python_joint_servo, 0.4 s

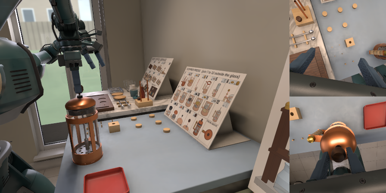R joints 136 20 -104 122 -51 72 86, 279 -28 257, 1 0 -100, 7 -100 0, 39. L joints 122 80 -88 127 -73 90 21, 366 285 309, 36 -21 -91, -49 -87 0, 98. Torso joints 359. Base. Camera 326 -680 367, 26 93 -24, 96 -29 -6
right.servo_j([2.369, 0.353, -1.823, 2.133, -0.898, 1.263, 1.509])
right.gripper.move(0.039)
left.servo_j([2.132, 1.404, -1.531, 2.217, -1.273, 1.575, 0.360])
left.gripper.move(0.098)
torso.move(0.359)
base.move(0.000, 0.000, 0.000)

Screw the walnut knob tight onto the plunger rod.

right.servo_j([2.186, 0.389, -1.659, 2.140, -1.021, 1.403, 0.651])
left.servo_j([2.130, 1.404, -1.532, 2.218, -1.274, 1.573, 0.360])
